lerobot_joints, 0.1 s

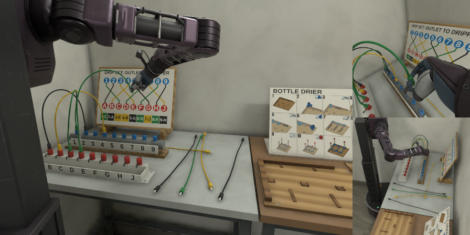R joints 57 77 -71 110 110 -36 18, 443 -202 276, -19 64 -75, 97 22 -6, 3, tips 15 27 90, 15 48 92, 5 38 53, -9 36 47, -18 35 43. Torso joints 793. Base. Camera -485 -382 420, 96 -1 -27, -1 -100 -1
{"j1.pos": 56.6, "j2.pos": 77.4, "j3.pos": -70.9, "j4.pos": 110.4, "j5.pos": 109.5, "j6.pos": -35.6, "j7.pos": 17.6, "grip.pos": 4, "thumb_x.pos": 15.1, "thumb_y.pos": 27.5, "thumb_z.pos": 90.1, "index_x.pos": 15.3, "index_y.pos": 48.2, "index_z.pos": 91.5, "middle_x.pos": 5.4, "middle_y.pos": 37.8, "middle_z.pos": 52.7, "ring_x.pos": -8.9, "ring_y.pos": 36.3, "ring_z.pos": 47.1, "little_x.pos": -18.1, "little_y.pos": 34.9, "little_z.pos": 42.6, "t1.pos": 792.6, "forward.pos": 0.0, "left.pos": 0.0, "turn_left.pos": 0.0}

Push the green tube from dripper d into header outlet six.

{"j1.pos": 49.6, "j2.pos": 71.2, "j3.pos": -68.8, "j4.pos": 103.6, "j5.pos": 122.2, "j6.pos": -32.4, "j7.pos": 3.8, "grip.pos": 0, "thumb_x.pos": 15.6, "thumb_y.pos": 32.8, "thumb_z.pos": 87.8, "index_x.pos": 16.3, "index_y.pos": 42.4, "index_z.pos": 87.8, "middle_x.pos": 5.4, "middle_y.pos": 37.8, "middle_z.pos": 52.6, "ring_x.pos": -9.1, "ring_y.pos": 36.6, "ring_z.pos": 47.0, "little_x.pos": -17.4, "little_y.pos": 34.0, "little_z.pos": 43.3, "t1.pos": 792.5, "forward.pos": 0.0, "left.pos": 0.0, "turn_left.pos": 0.0}
